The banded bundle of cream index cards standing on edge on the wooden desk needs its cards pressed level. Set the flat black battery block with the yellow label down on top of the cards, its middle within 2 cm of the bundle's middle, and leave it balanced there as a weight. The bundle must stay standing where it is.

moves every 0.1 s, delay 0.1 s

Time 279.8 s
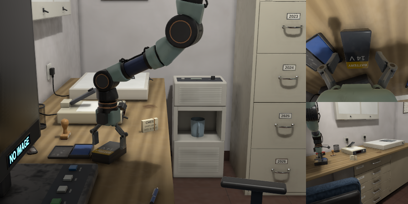C514 R463620573500600500591500458096e523519553

R499513500500500500460
R501508500500500500460
R500503500500500500460
R501501500500500500460
R500500500500500500460
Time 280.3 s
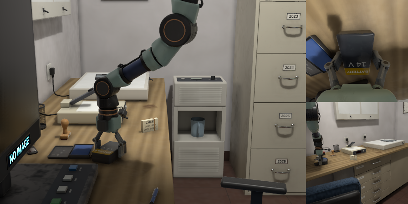C514 R463624574500600500591500458070e520518554

R500500500500500500460
R500500500500500500490
R500500500500500500490
R500500500500500500490
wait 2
R500490500
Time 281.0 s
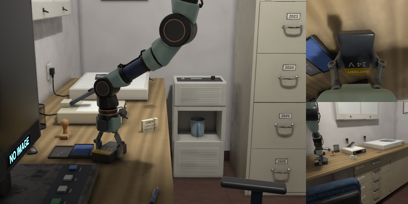C514 R463623574500600500591500458069e520518554

R500478500
R500467500
R499462500
R499465500
R499471500
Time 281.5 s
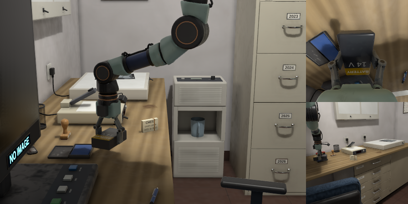C514 R463607573500600500591500458069e530520550

R499483500
hold
hold
hold
hold
R504499511500501500500
